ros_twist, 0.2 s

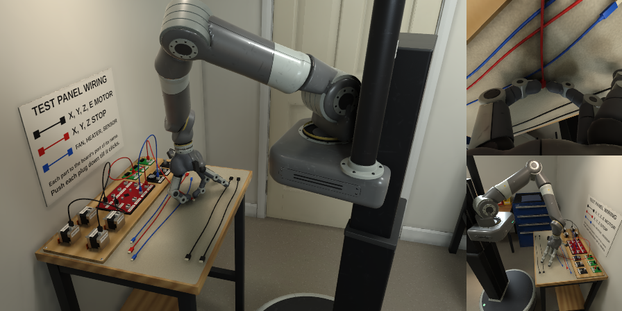R 471 55 7, -10 0 -100, -37 -93 3, 9, tips 0 -17 158, 30 124 157, 0 15 160, -30 125 157. Base. Camera -155 898 694, 43 -78 -45, -88 -48 -1

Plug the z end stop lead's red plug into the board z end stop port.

twist: {linear: {x: -0.007, y: -0.013, z: 0.026}, angular: {x: 0.00, y: 0.00, z: 0.00}}
gripper: {position: 0.009}
thumb: {thumb_x: 0.000, thumb_y: 0.000, thumb_z: 0.000}
index: {index_x: 0.000, index_y: 0.000, index_z: 0.000}
middle: {middle_x: 0.000, middle_y: 0.000, middle_z: 0.000}
ring: {ring_x: 0.000, ring_y: 0.000, ring_z: 0.000}
cmd_vel: {linear: {x: 0.000, y: 0.000}, angular: {z: 0.00}}
